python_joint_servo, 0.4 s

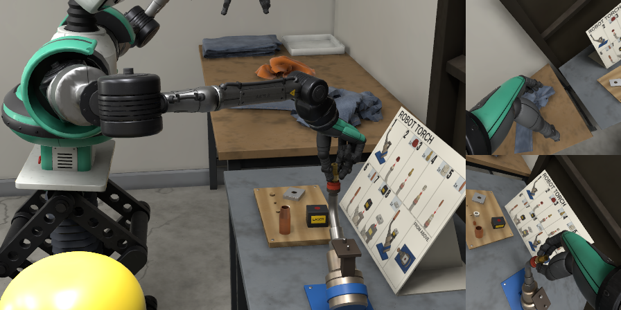R joints 123 68 -119 101 102 -49 -4, 537 -275 252, -2 -1 -100, 84 55 -2, 11, tips 14 34 124, 24 61 125, 6 60 125, -10 41 57, -22 41 52. L joints 66 74 -12 107 79 -105 20, 433 400 463, 0 0 -100, -100 0 0, 96, tips 15 12 123, 21 -106 124, 4 -106 125, -13 -107 122, -28 -104 102. Torso joints 268. Base. Camera 243 -1446 777, 7 92 -38, 100 -9 -2
right.servo_j([2.144, 1.180, -2.082, 1.759, 1.778, -0.853, -0.072])
right.gripper.move(0.011)
right.move_thumb(0.014, 0.034, 0.124)
right.move_index(0.024, 0.061, 0.125)
right.move_middle(0.006, 0.060, 0.125)
right.move_ring(-0.010, 0.041, 0.057)
right.move_little(-0.022, 0.041, 0.052)
left.servo_j([1.146, 1.285, -0.217, 1.863, 1.373, -1.830, 0.356])
left.gripper.move(0.096)
left.move_thumb(0.015, 0.012, 0.123)
left.move_index(0.021, -0.106, 0.124)
left.move_middle(0.004, -0.106, 0.125)
left.move_ring(-0.013, -0.107, 0.122)
left.move_little(-0.028, -0.104, 0.102)
torso.move(0.268)
base.move(0.000, 0.000, 0.000)

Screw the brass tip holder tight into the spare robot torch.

right.servo_j([2.077, 1.127, -1.984, 1.940, 1.159, -1.142, 1.099])
right.gripper.move(0.000)
right.move_thumb(0.016, 0.046, 0.121)
right.move_index(0.022, 0.057, 0.123)
right.move_middle(0.006, 0.055, 0.123)
right.move_ring(-0.010, 0.043, 0.056)
right.move_little(-0.022, 0.042, 0.051)
left.servo_j([1.139, 1.288, -0.215, 1.862, 1.373, -1.824, 0.353])
torso.move(0.269)
